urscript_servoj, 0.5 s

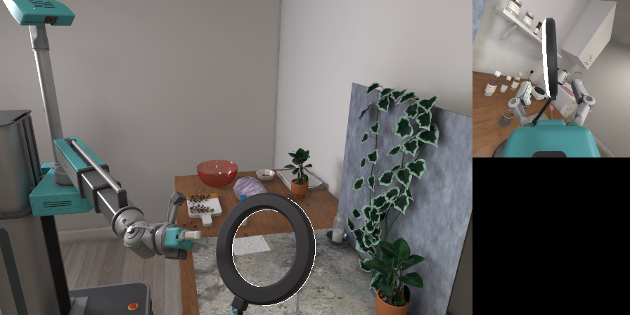R joints 65 120 144 -54 32 -159, 506 -792 391, 74 -60 31, -65 -50 57, 62. Torso joints 594. Camera 440 -1418 794, 17 92 -34, 98 -18 0
servoj([1.1383, 0.120, 0.144, -0.9347, 0.5519, -2.7800])
rq_move(30)
set_torso([0.594])

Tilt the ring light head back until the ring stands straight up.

servoj([1.1232, 0.142, 0.165, -0.9114, 0.5341, -2.7980])
rq_move(111)
